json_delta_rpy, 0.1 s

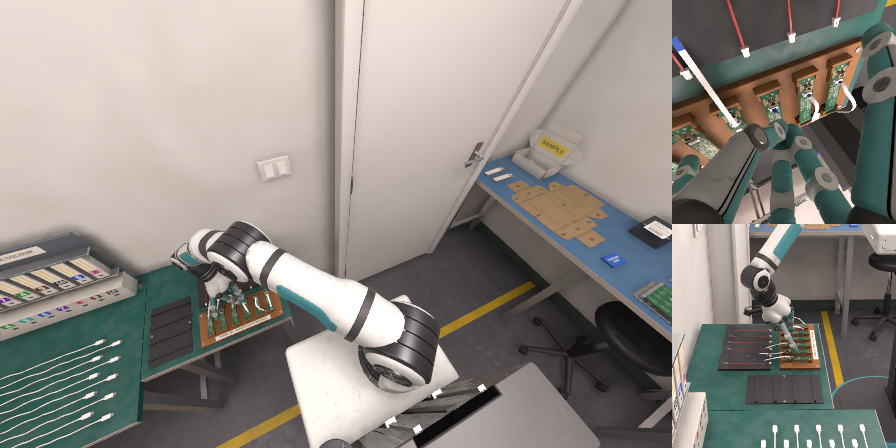R 467 351 863, -41 -34 -84, -79 -32 52, 0, tips 0 -6 148, 98 -32 140, 6 3 150, -5 3 150, -98 -32 141. Base. Camera 13 159 1731, 58 -26 -77, -40 -92 0

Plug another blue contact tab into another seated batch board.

{"arm": {"position": {"x": -0.8, "y": -0.2, "z": -0.5}, "rotation": {"roll": -0.4, "pitch": 0.2, "yaw": -0.2}}}
